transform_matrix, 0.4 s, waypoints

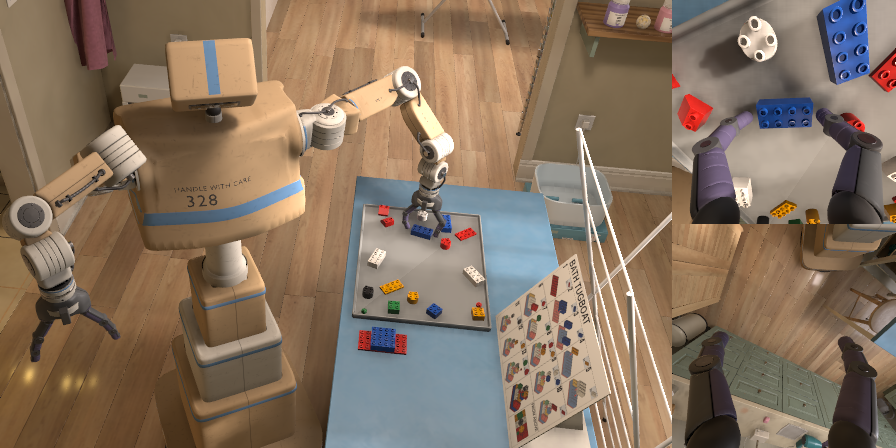R 406 -393 368, 0 0 -100, 0 100 0, 126, tips 0 -74 146, 0 74 147. L 25 622 31, 0 -1 -100, 71 71 0, 75, tips 0 46 146, 0 -45 147. Base. Camera 1354 -312 1431, -68 33 -66, 40 92 5
right matrix: -1.000 0.000 -0.001 0.406 0.000 1.000 -0.001 -0.393 0.001 -0.001 -1.000 0.368; gripper: 0.126; thumb: 0.000 -0.074 0.146; index: 0.000 0.074 0.147
left matrix: -0.708 0.706 0.000 0.025 0.706 0.708 -0.005 0.622 -0.004 -0.004 -1.000 0.031; gripper: 0.075; thumb: 0.000 0.046 0.146; index: 0.000 -0.045 0.147
base: 0.000 0.000 0.000

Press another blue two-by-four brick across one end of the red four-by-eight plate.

right matrix: -1.000 0.000 -0.001 0.406 0.000 1.000 0.000 -0.393 0.001 0.000 -1.000 0.368
left matrix: -0.708 0.706 -0.001 0.024 0.706 0.708 -0.005 0.622 -0.003 -0.004 -1.000 0.030; gripper: 0.063; thumb: 0.000 0.040 0.146; index: 0.000 -0.038 0.147
